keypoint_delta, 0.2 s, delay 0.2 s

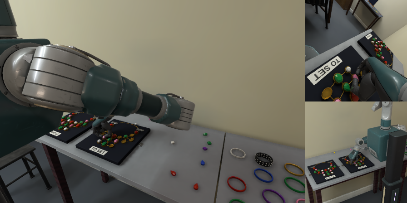R -255 468 653, 13 99 -3, -96 13 23, 4, tips 18 33 107, 18 58 108, 7 45 63, -10 42 56, -22 42 51. Base. Camera 491, -1 39 92, 100 3 0

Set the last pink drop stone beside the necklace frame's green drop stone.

R500501500505500499497501501t500499500i500500500m500500500r500500500l501499500 B500500500
